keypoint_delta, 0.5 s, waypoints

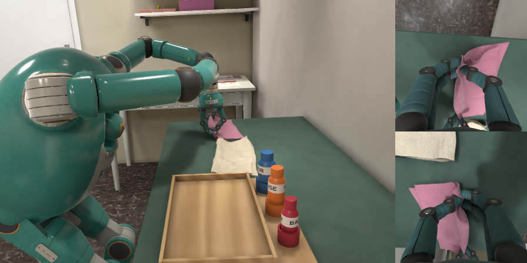R 41 383 1156, 5 100 0, -100 5 -3, 0, tips 0 -7 143, 12 7 145, -12 7 145. L 36 382 1347, 5 100 -1, 100 -5 2, 0, tips 0 6 144, 12 -8 146, -12 -8 146. Base. Camera 1196, -1 32 95, 100 4 0

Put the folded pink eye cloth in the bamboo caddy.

R502383457534493499535499500t500501500i500498499m500497499 L502385456534494500534499501t500498499i500502499m500501500 B500500500
